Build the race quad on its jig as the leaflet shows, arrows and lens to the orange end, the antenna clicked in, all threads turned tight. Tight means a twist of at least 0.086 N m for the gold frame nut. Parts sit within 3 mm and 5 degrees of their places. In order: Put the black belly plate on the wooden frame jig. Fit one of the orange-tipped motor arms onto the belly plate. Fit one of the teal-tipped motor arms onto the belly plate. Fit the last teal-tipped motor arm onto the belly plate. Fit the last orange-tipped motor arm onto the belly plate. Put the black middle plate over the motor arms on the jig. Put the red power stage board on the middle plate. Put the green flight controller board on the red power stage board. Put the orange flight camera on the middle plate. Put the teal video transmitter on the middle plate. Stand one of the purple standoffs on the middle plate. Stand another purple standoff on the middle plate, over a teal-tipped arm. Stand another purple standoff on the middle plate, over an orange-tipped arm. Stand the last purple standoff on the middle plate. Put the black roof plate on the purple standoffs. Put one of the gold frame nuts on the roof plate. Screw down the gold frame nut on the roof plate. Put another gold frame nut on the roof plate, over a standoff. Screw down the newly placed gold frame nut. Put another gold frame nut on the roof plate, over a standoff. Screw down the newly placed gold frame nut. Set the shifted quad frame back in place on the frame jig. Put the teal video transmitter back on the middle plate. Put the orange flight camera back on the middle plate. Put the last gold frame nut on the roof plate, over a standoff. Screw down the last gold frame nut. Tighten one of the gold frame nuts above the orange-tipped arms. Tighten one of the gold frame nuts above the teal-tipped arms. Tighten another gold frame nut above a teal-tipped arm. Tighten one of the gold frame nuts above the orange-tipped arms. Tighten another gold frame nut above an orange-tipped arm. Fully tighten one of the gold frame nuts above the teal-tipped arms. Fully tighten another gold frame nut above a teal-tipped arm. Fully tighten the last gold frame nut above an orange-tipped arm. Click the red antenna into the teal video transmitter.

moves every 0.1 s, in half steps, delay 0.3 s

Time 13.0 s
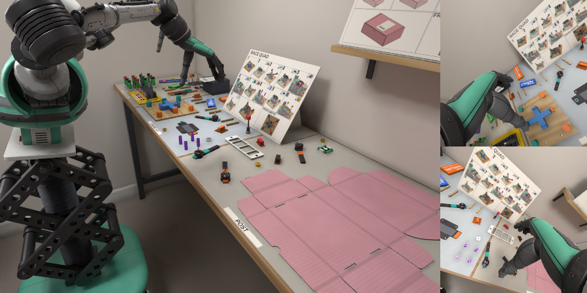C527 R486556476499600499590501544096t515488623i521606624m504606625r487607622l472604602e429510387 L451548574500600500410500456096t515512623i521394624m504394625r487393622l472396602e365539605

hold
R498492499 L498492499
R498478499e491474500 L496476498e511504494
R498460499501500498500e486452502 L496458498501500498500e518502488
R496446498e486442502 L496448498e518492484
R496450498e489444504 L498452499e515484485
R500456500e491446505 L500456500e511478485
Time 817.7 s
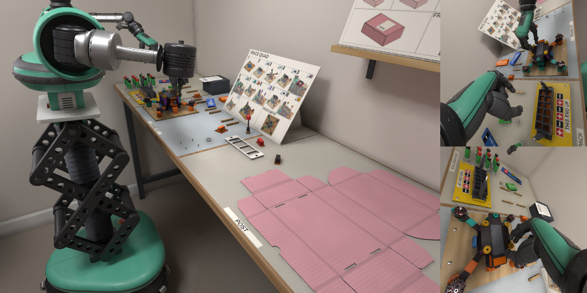C527 R450596577500600500501500600022t516528625i524565626m506565625r490540566l478539560e472539471 L411573634500600500407500538021t515478625i515428625m506456575r490460566l479461560e309522625

R497500501500434500500
R498498499502450501500
R501500498500472500500
hold
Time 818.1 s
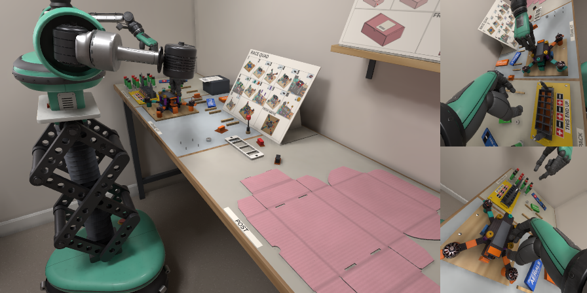C527 R450596577500600500447500585022t515528625i524565625m506565625r490540566l478539560e472541474 L411573634500600500407500538021t515478625i515428625m506456575r490460566l479461560e309522625

R500502500
hold
hold
hold
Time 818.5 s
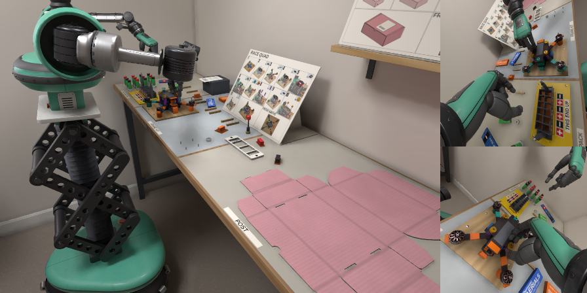C527 R450597577500600500433500575022t515528625i524565625m506565625r490540566l478539560e471543477 L411573634500600500407500538021t515478625i515428625m506456575r490460566l479461560e309522625

Rt500506500i500495500m500495500
R499502497
Rt500506500i500495500m500495500
Rt500505500i500495500m500495500
R500502500t501504499i500499500m500499500
Rt501511497i499495499m500496498r500500499l501500499
Rt500504498i500498499m500498499r500499500l501500500
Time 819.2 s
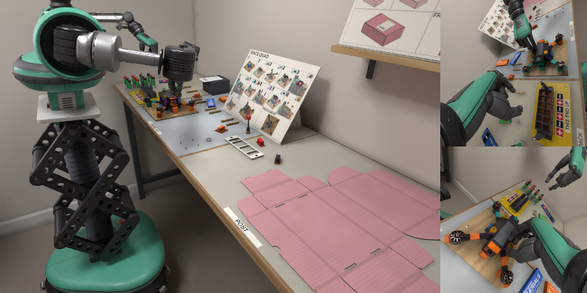C527 R450597576500600500433500575013t515533625i524561625m506561625r490540566l478539560e471543477 L411573634500600500407500538021t515478625i515428625m506456575r490460566l479461560e309522625

Rt501510497i499495498m500495498r500500499l500500499
Rt502516494i499493497m499492497r500500497l500500497
Rt503520493i499492498m499491497
Rt509519494
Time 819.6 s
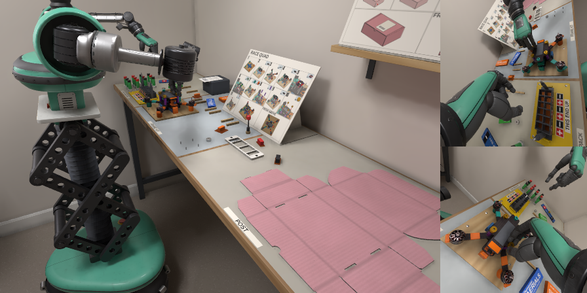C527 R450597576500600500433500575008t515535624i524558625m507558625r490540566l479539559e471543477 L411573634500600500407500538021t515478625i515428625m506456575r490460566l479461560e309522625

hold
Rt509519493i498493497
Rt506516494
Rt503513495i499496498m500495497
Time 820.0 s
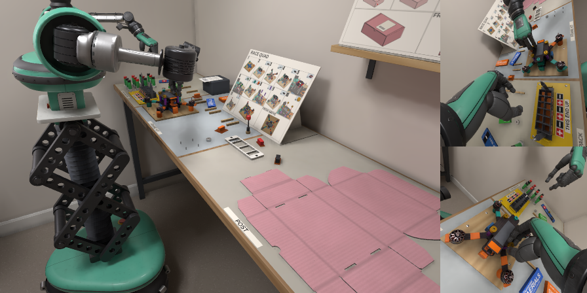C527 R451597576500600500433500575007t516535625i524557625m506557625r490540563l479539557e471543477 L411573634500600500407500538021t515478625i515428625m506456575r490460566l479461560e309522625

Rt503509496i499496499m500495497
Rt500506497i499495498m500496497
Rt498505497
hold
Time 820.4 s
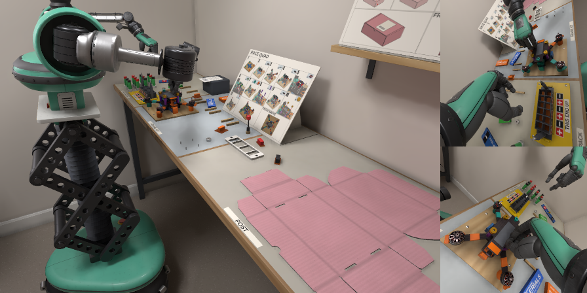C527 R450597577500600500433500575000t527549620i523555624m506553624r490540563l479539556e471543477 L410573634500600500407500538021t515478625i515428625m506456575r490460566l479461560e309522625

hold
hold
Rt497485505i499504500m501504500
hold
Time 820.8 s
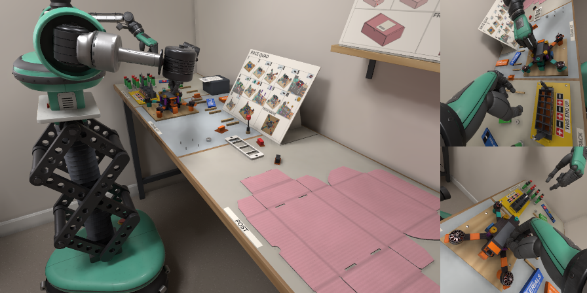C527 R450597577500600500433500575000t528550619i523556624m506553623r490540563l479539556e471543477 L410573634500600500407500538021t515478625i515428625m506456575r490460566l479461560e309522625

Rt497485505i499504501m501504500
Rt495485504i499506501m501504500
Rt496485503m500504500
Rt497486501i499505500m500504499
Rt500494500m499505501
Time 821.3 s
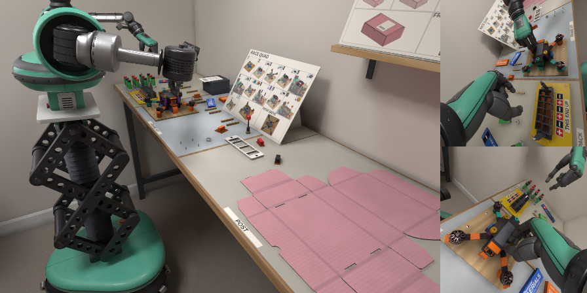C527 R450597576500600500434500575008t526536624i522560625m507558624r490540563l479539556e471543477 L410573634500600500407500538021t515478625i515428625m506456575r490460566l479461560e309522625

Rt501501499m499505501
Rm498503502
hold
Rt500502500m498500501
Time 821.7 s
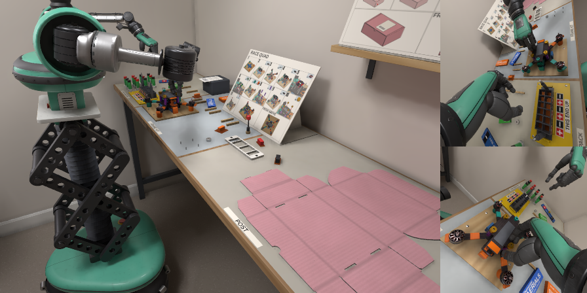C527 R450597576500600500434500575027t523523625i521566625m507564624r490540563l479539556e471543477 L411573634500600500407500538021t515478625i515428625m506456575r490460566l479461560e309522625

hold
R500498500500498500500t491503500i503499500m501499500r500500504l500500503
R500496500500492500500t492506499m502498499r500500503
R498496499502486501500t493501499m502500500
R498498499502482501500r500500501
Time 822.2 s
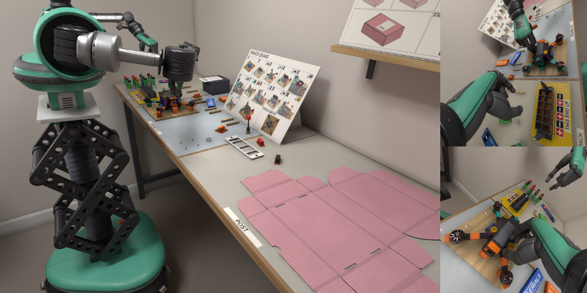C527 R450597576500600500433500575025t524526625i521566625m504566625r490540563l479539556e471543477 L411573634500600500407500538021t515478625i515428625m506456575r490460566l479461560e309522625

R500498500500482500500t499498500e498498512
hold
R500500500
R501502498
